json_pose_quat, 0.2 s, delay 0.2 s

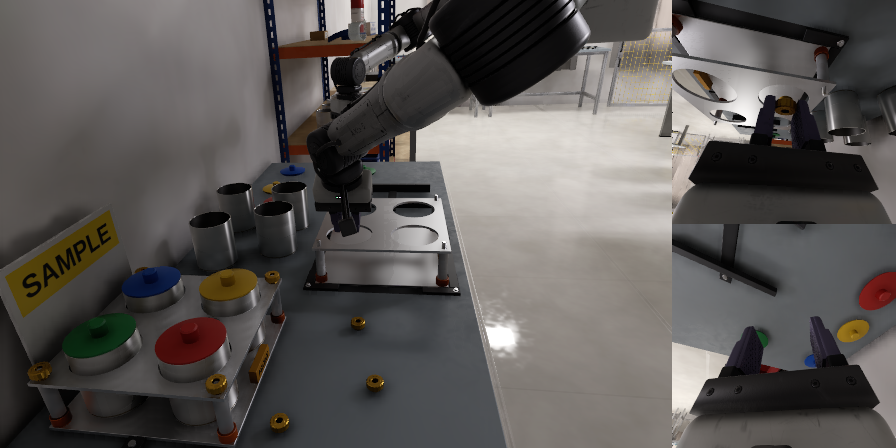R 399 -312 180, 0 0 -100, 89 46 1, 59. L 420 193 143, -5 -39 -92, 99 -14 0, 23. Base. Camera 421 908 471, 3 -91 -42, -100 0 -5
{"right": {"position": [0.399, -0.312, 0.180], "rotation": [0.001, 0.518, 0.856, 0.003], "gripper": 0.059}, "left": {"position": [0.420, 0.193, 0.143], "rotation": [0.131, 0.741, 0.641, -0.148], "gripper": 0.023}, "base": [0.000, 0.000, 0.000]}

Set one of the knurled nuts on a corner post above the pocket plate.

{"right": {"position": [0.399, -0.313, 0.180], "rotation": [0.001, 0.518, 0.856, 0.002]}, "left": {"position": [0.432, 0.070, 0.155], "rotation": [0.131, 0.742, 0.641, -0.150], "gripper": 0.014}}
